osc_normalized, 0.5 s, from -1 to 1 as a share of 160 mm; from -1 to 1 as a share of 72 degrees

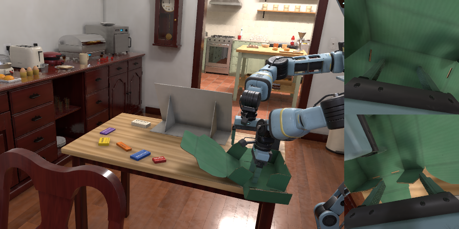R 535 -60 89, 1 0 -100, 99 -17 1, 91. L 517 81 16, 13 -1 -99, -10 -99 0, 85. Base. Camera 846 1183 619, 1 -95 -32, -100 -3 5

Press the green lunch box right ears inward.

[-0.243, 0.023, 0.066, 0.018, 0.099, -0.001, -0.64, 0.000, 0.000, 0.000, 0.000, 0.000, 0.000, -0.54, 0.000, 0.000, 0.000]
